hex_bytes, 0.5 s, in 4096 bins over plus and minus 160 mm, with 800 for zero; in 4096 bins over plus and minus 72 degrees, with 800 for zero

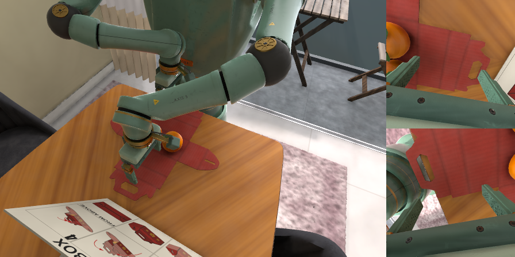R -48 592 632, -2 100 -2, -45 -2 -89, 110. L -97 583 354, 2 100 4, -45 5 -89, 108. Camera 1386, 5 77 64, 100 -6 0

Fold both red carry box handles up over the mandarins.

8FE75C9F87FB80780F000826997A347FB80080E043
